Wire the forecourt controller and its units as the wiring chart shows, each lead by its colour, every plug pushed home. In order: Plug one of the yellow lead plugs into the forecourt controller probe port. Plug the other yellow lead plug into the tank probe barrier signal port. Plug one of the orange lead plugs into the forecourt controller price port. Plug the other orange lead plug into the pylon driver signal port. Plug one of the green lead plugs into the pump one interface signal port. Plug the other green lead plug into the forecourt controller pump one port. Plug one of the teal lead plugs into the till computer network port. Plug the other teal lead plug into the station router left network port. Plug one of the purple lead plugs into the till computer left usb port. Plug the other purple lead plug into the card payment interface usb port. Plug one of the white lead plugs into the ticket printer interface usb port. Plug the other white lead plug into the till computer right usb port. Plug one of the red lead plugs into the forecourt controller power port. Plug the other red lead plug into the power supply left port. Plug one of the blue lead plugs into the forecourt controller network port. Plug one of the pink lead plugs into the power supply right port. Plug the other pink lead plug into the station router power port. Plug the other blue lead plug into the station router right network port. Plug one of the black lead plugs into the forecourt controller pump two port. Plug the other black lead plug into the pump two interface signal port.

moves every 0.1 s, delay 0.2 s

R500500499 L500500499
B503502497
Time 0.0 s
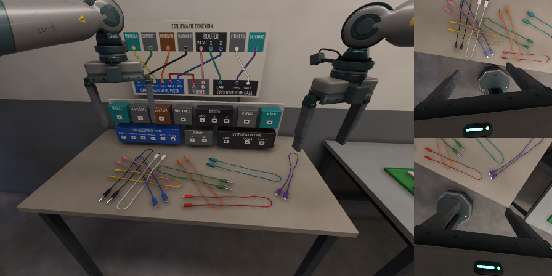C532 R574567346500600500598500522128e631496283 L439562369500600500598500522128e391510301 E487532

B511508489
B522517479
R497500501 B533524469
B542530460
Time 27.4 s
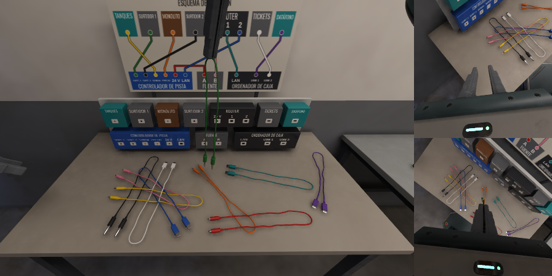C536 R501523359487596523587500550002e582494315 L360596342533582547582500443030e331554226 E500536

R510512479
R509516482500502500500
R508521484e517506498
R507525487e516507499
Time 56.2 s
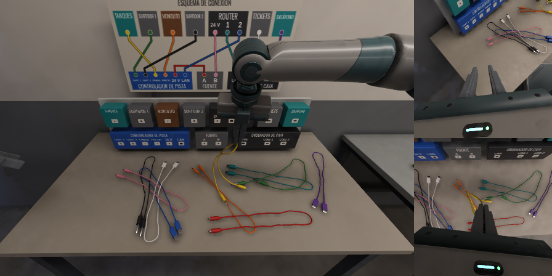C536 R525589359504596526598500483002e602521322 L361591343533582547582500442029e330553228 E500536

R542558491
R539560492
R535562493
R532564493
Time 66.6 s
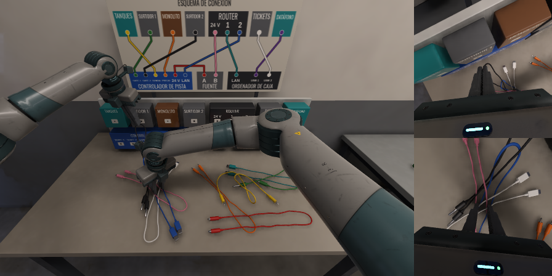C536 R449646361482597518570500571024e543562338 L424594409510595530596499471002e376555320 E500536

L500438500505500499500e504468500
L500438499505500499500
L500437500506500498500
L501437499507500498500
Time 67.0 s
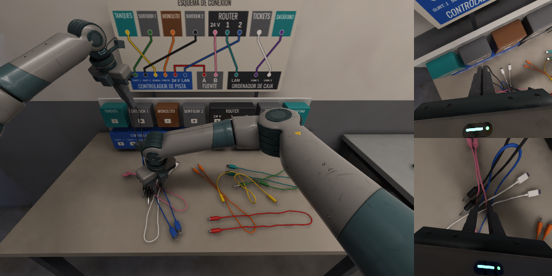C536 R448647361482597518570500571024e543562338 L424573409511593535596500471002e376545320 E500536

R501503499500500500497 L500436499507500498500
L500437499507500498500
L501437499508500498500e506469495
L501437500508500498500
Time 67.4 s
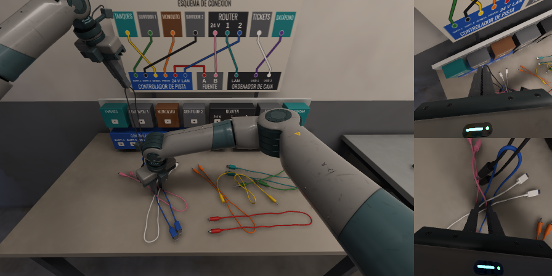C536 R449647361482597518570500571021e543562338 L424552409514590542596499471002e378536319 E500536

L501438499509500498500
L501444499508500498500
L501453499507499498500
L501464499506500499500
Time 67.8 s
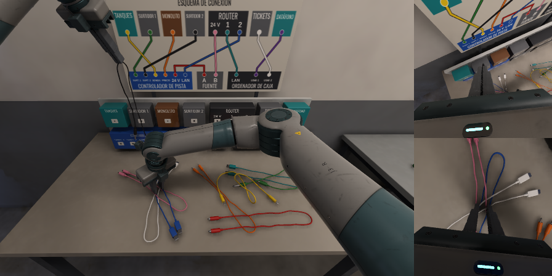C536 R448646361482597518570500571021e543562338 L424531409516585550596499471002e380526317 E500536

L501474500
L500485500503500500500
hold
L500498499
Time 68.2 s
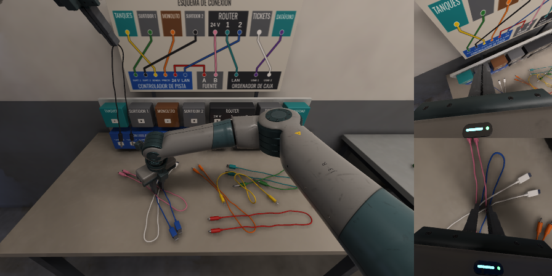C536 R448646361482597518570500571021e543562338 L424521410517582555596500470002e382521317 E500536

hold
hold
hold
hold
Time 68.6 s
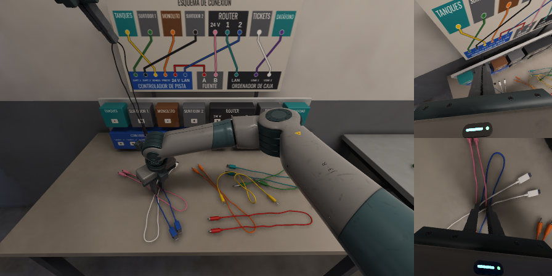C536 R449646361482597518570500571021e543562338 L424520410517582555596500471002e382521316 E500536

hold
hold
hold
hold
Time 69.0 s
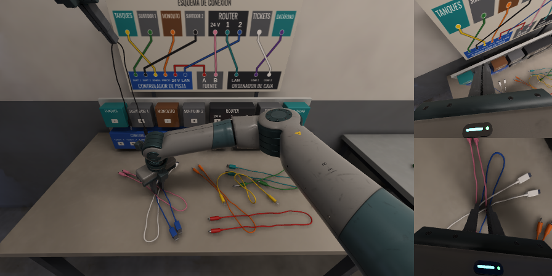C536 R448646361482597518570500571021e543562338 L424520410517582555596500471002e382521316 E500536

hold
hold
hold
hold
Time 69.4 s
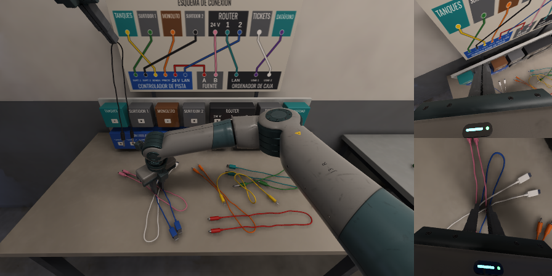C536 R448646361482597518570500571021e543562338 L424520410517582555596500471002e382521316 E500536

hold
hold
hold
hold
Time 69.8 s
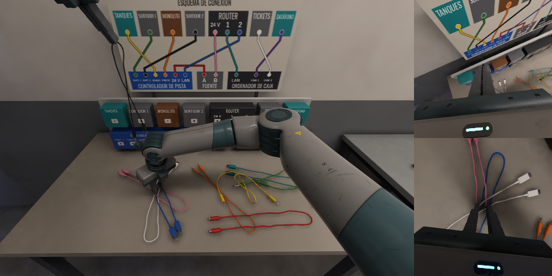C536 R448646361482597518570500571021e543562338 L424520410517582555596500471002e382521316 E500536

hold
hold
hold
hold
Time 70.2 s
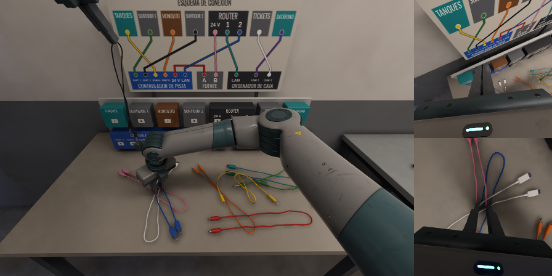C536 R448646361482597518570500571021e543562338 L424520410517582555596500471002e382521316 E500536

hold
hold
hold
hold
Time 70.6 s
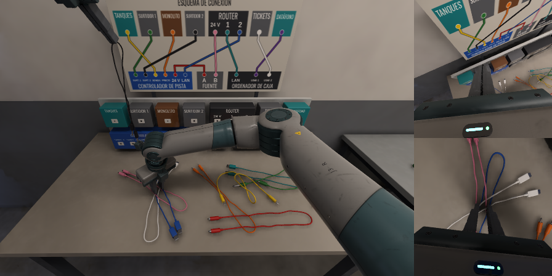C536 R448646361482597518570500571021e543562338 L424520410517582555596500471002e382521316 E500536

hold
hold
hold
hold
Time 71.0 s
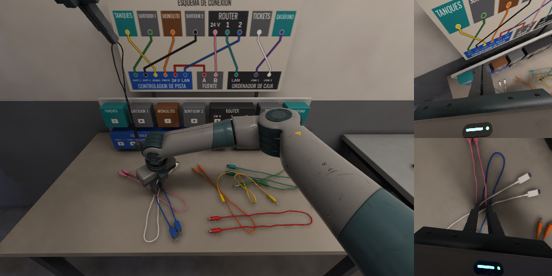C536 R448646361482597518570500571021e543562338 L424520410517582555596500471002e382521316 E500536

hold
hold
hold
hold
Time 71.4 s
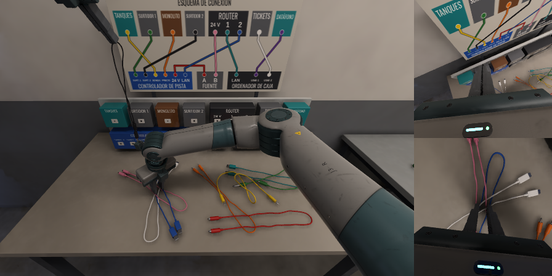C536 R448646361482597518570500571021e543562338 L424520410517582555596500471002e382521316 E500536

hold
hold
hold
hold
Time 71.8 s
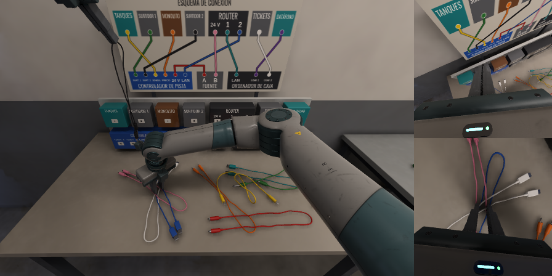C536 R448646361482597518570500571021e543562338 L424520410517582555596500471002e382521316 E500536

hold
hold
R509494498500500500509
R518484498
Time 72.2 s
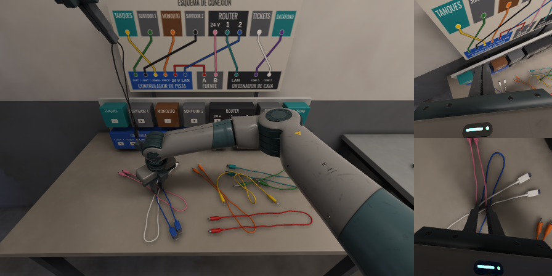C536 R448646361482597518570500571021e543562338 L424520410517582555596500471002e382521316 E500536

R535471497501501501500e537477504 Le501499501
R549463496e552472503 L502499497
R563462494502501502500e568470500 L504499493499500500500
R571466493502501502500e575475496 L505500487
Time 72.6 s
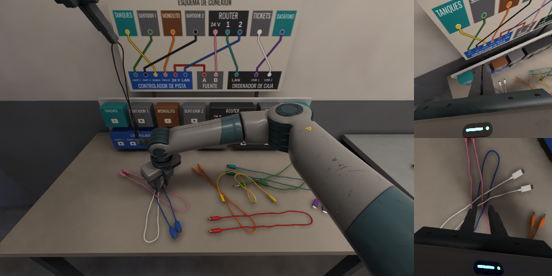C536 R458639360481596519571500570030e553556339 L424521409517582555596500471002e382521316 E500536

R576469493502502502500e582477490 L508500480497499501500
R578472492502502502500e582482485 L510500473497499501500
R580475491502502503500e585484478 L513501464495499501500
R580476491502502503500 L515501457494499502500e490495490
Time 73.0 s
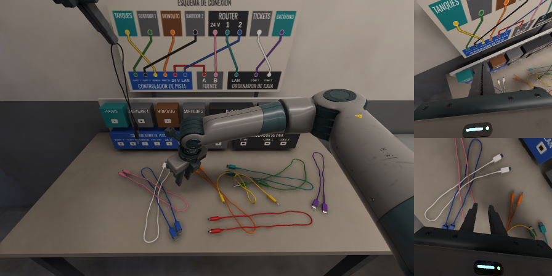C536 R482628358479595522572500569030e579548336 L426520404516583554596500472002e381521315 E500536

R581478491503503503500 L517502448493499502500e487487484
R580479491503503503500 L520502441492499502500e485476476
R581480491503503502500 L523502433491498502500e485468470
R581480491503503502500 L525502426490498502500e487464467
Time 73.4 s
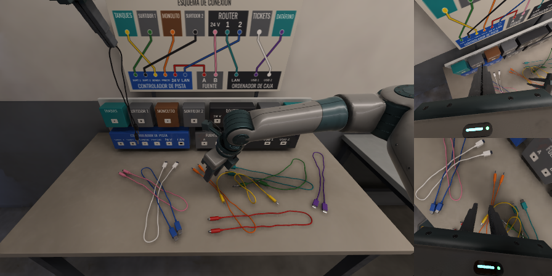C536 R505621355476593526574500568030e600544329 L430521391514586550596500473002e377520312 E500536

R581480491503503503500 L526503422489498502500e491465468
R580481491503503503500 L526504421489498502500e494467470
R580482491504503503500 L524506425489498502500e498474477
R580482491504503503500 L522508431490498502500e499476479
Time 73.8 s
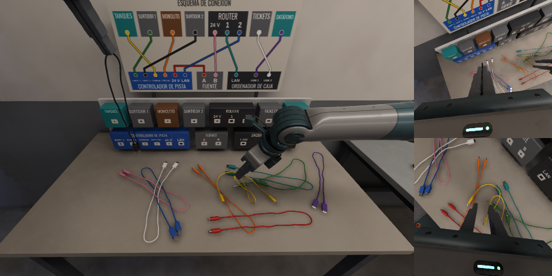C536 R535614352473591531576500565030e633543306 L439522364509591540597501476002e372506300 E500536

R580482491504503503500 L519513439491498501500e499480480
R580482491504503503500 L517517446492499501500e498485484
R580482491504503503500 L515522454493499500500e498493490
R580482491504503502500 L512526462494499500500
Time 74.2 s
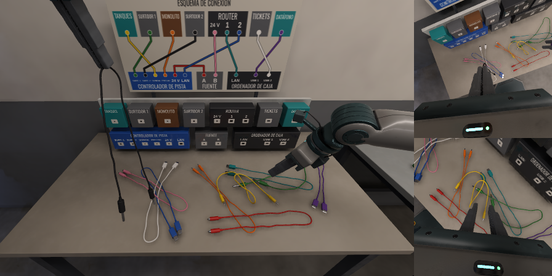C536 R562607349470588536578501562030e653547279 L446526343506595531598501478002e371499293 E500536

R580482492503502502500 L509530471495499500500
R579483491503502502500 L502532479
R579483491503502502500 L474532493
R580483491504503502500 L443531505499500500500
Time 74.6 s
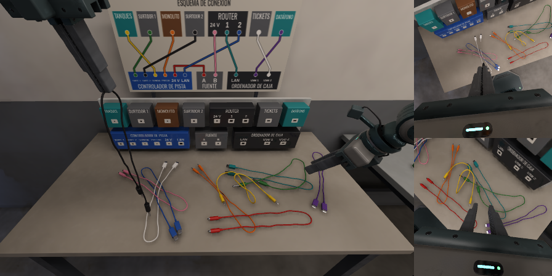C536 R585602347469586541580500560030e661551259 L449534334506596527598500479002e370499291 E500536

R579482491 L426532512e451545473
R577482491503502501500 L425533513
R571484492502502501500 L432535512
R562487493502502501500 L436537512
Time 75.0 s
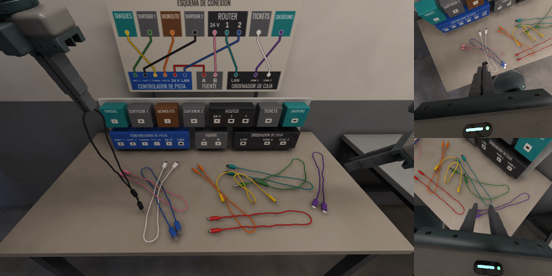C536 R615595344467583545581500558030e665558235 L429546336507597525598499479002e355514284 E500536

R547491494 L438540511
R532493496501501500500 L439542511
R518496497 L440543510
L442545510e479535469
